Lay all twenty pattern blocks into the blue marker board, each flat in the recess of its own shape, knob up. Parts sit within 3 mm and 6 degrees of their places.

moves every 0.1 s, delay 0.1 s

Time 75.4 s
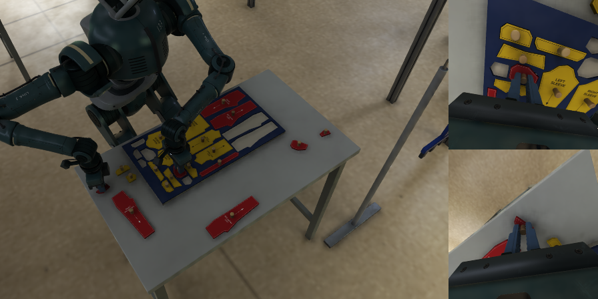C552 R392793438500600501478499598012e321719451 L458791455500600500438500578013e496730520

hold
hold
R500495500 L500497500
R500480500 L500489500
R500469500 L500482500
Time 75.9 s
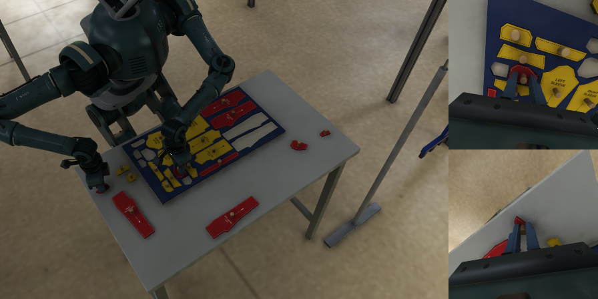C552 R392792438500600501478499598012e320719452 L458790455500600500438500578024e496730520

R500468501 L500481500
R500476500 L500486500
R500488500 L500493500
hold
hold
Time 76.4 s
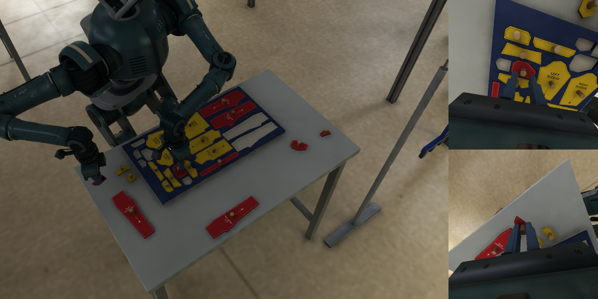C552 R392780438500600501478499598012e319719454 L458783455500600500438500578024e497727520

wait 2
B500500498
B500498489
B500496476
B500493461
B500491448
